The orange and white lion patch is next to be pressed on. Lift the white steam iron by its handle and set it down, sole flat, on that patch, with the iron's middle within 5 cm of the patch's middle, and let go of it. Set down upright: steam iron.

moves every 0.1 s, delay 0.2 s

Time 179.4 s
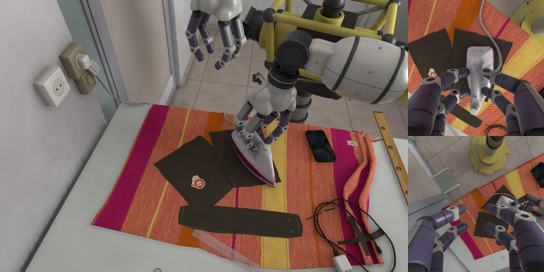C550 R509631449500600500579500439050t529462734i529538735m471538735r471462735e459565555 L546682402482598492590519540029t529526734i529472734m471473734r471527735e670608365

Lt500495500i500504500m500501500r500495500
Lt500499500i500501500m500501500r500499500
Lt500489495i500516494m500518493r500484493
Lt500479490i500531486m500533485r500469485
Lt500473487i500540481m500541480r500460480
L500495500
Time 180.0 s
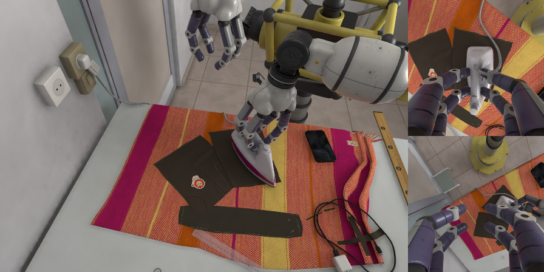C550 R509631449500600500579500439050t529462734i529538735m471538735r471462735e459565555 L546682402482598492590519540019t529521734i529476734m471477734r471522734e670608365

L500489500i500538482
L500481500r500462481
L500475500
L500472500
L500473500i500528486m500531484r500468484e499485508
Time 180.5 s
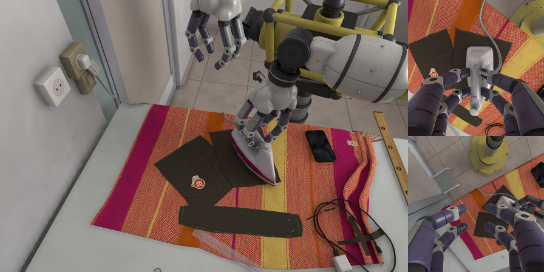C550 R509631449500600500579500439050t529462734i529538735m471538735r471462735e459565555 L546677402482598493590519540003t529514731i529486731m471485731r471515731e671607366

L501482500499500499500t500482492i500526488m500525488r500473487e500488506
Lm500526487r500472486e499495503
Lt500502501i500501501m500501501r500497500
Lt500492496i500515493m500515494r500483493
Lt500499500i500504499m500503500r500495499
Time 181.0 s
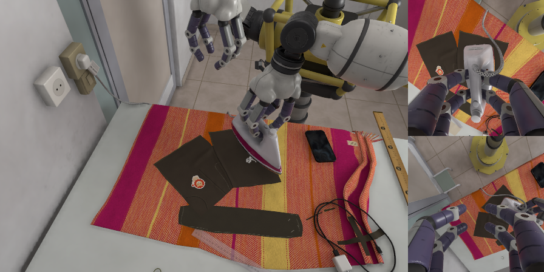C550 R509631449500600500579500439050t529462734i529538735m471538735r471462735e459565555 L546670402483598492590519540000t529510730i529491730m471493729r471509730e670603368

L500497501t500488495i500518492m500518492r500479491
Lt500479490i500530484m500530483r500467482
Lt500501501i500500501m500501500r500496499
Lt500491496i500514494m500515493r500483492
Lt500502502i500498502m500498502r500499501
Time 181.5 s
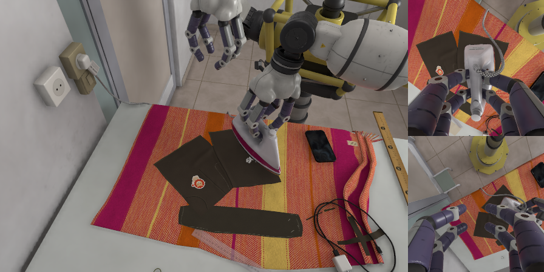C550 R509631449500600500579500439050t529462734i529538735m471538735r471462735e459565555 L546670402483598492590519540000t529511731i529492730m471492730r471510732e670603368

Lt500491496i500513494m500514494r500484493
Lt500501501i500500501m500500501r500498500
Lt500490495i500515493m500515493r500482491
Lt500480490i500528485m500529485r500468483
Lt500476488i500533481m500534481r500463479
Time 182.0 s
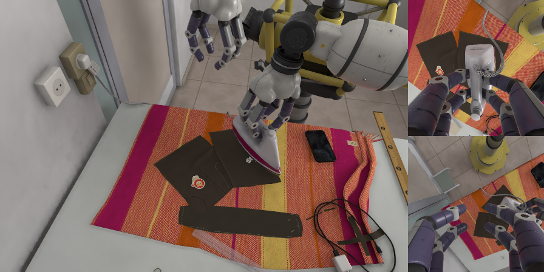C550 R509631449500600500579500439050t529462734i529538735m471538735r471462735e459565555 L546670402483598492590519540000t529513733i529490732m471490733r471512734e670603368

Li500533482r500464480
L495497498t500498500i500504499m500504499r500494498
L485498493t500489495i500519492m500518492r500480491
L473500487t500478489i500532482m500532482r500465481
L463501483t500496499i500506498m500506498r500492497e471503510
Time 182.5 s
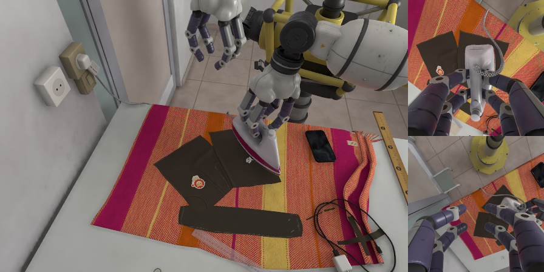C550 R509631449500600500579500439050t529462734i529538735m471538735r471462735e459565555 L543670400483598492590519540000t529512733i529491732m471492732r471511733e668603369

L458501481499500500500t500487494i500519491m500520490r500478489e467503513
L456500480498500500500t500477488i500533482m500533481r500464480e464504515
L455501478t500496498i500506498m500507497r500491496e463504517
L454500479t500486494i500520490m500520490r500477489e464506518
L453501479497499502500t500476488i500533481m500534481r500464480e462507521
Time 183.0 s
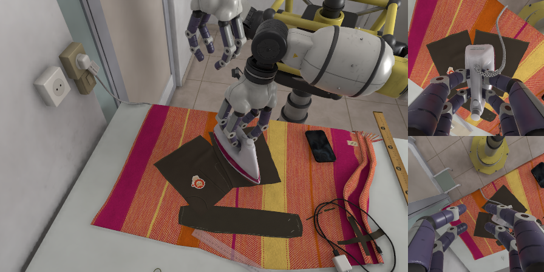C550 R509631449500600500579500439050t529462734i529538735m471538735r471462735e459564555 L523671391486599494590516540000t529512733i529493732m471493732r471510733e648607376

L453501478t500474487i500535480m500536480r500462478e461507524
L456504479e463508525
L461509482496500502500e467510524
L469516486r500463479e475512517
L480521491e489510506
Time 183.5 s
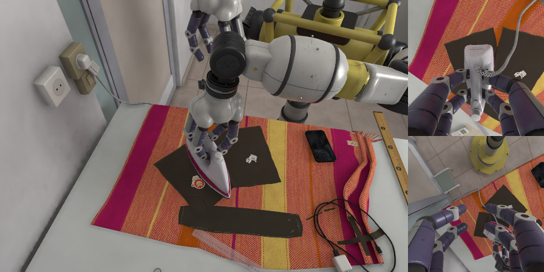C550 R509631449500600500579500439050t529462734i529538735m471538735r471462735e459565555 L499674379487599495591514540000t529512733i529493732m471493732r471510733e624614390

L491520495e500508496
L497515497e505505492
L499510500e508503492
L501507500e505501494
L501504500e504502496
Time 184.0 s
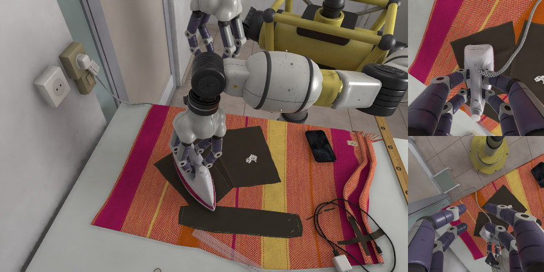C550 R509631449500600500579500439050t529462734i529538735m471538735r471462735e459565555 L492685376485599491590517540000t529511733i529493732m471493732r471509733e620620391

L500500500e502500499
Le500499501
Lr500463479
hold
L500500500t500488495i500517492m500516492r500481491
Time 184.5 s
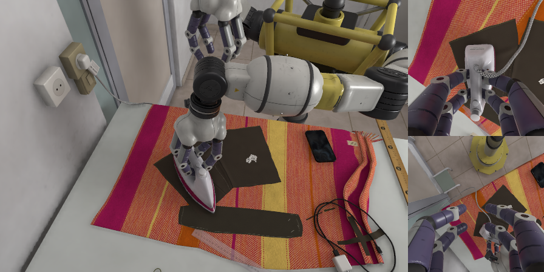C550 R509631449500600500579500439050t529462734i529538735m471538735r471462735e459565555 L492687375485598491590518539000t529511733i529493732m471493732r471509733e621620390

Lt500501501i500497501m500497501r500501500
Lt500514501i500484502m500484502r500514501
Lt500524501i500473502m500473502r500525501
Lt500527501i500470502m500470502r500529501
Lm500479500
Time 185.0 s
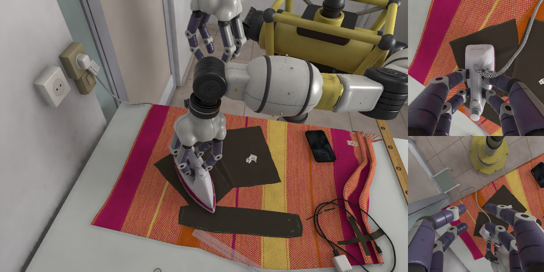C550 R509631449500600500579500439050t529462734i529538735m471538735r471462735e459565555 L492687375485598491590518540012t529521734i529483733m471483734r471517734e621620390

Li500490500
hold
hold
Li500499500
L501497500
